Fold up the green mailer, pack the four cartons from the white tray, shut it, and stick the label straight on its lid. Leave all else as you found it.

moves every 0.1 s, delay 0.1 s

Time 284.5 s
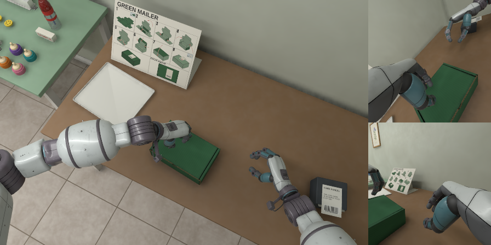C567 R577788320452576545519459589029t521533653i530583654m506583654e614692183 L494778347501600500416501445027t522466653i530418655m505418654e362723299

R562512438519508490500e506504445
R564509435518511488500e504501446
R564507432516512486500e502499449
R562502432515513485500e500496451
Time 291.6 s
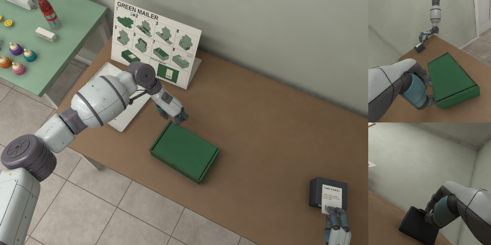C567 R643798280520547586510412546000t522547652i530566654m506566654e613705161 L487777372501600499410502544027t522466653i530418655m505418654e387716308

hold
R500493499
R500486497
R498477492t501506498i500494498m501495498
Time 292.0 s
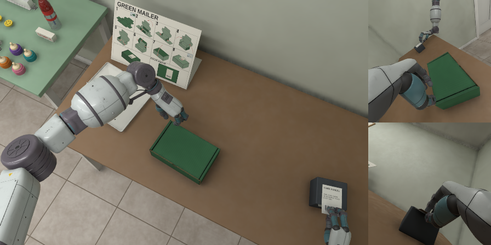C567 R643797280520547586510412546000t522547653i530566654m506566654e614704161 L487777372501600499410502544027t522466653i530418655m505418654e387716308

R497473485e506477479
R496468481
R495468477
R493466470i499496499m500498499 L500500501
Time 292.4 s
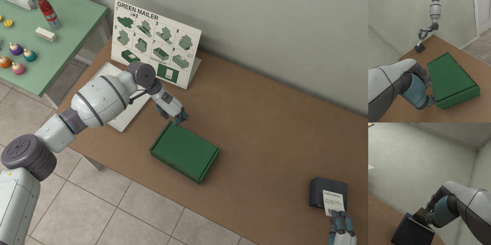C567 R642785274520547586510412546000t522548652i530564654m506564654e616693149 L487777371501600499410502544027t522466653i530418655m505418654e387716308

R490465464
R484468469
R476475481501500500500
R464486503501501500500
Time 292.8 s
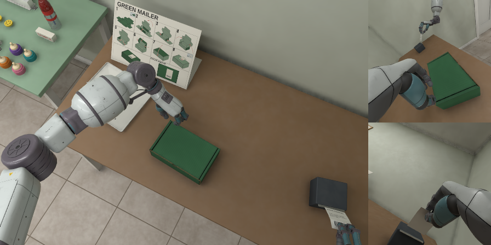C567 R637773262520547586511412546000t522547652i529564654m506564654e615683133 L487776372501600499410502544027t522466653i530418655m505418654e387716309

R455495520500503500500
R450499530500503500500
R450499530500503500500e503511521
R449499529500503500500e503512526
